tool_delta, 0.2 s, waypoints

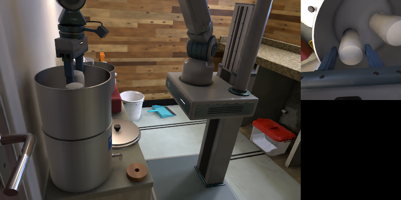R -208 233 596, -2 100 -1, -8 -1 -100, 58. Camera 1252, 3 44 90, 100 -7 0

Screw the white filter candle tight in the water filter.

R500500500500500445500
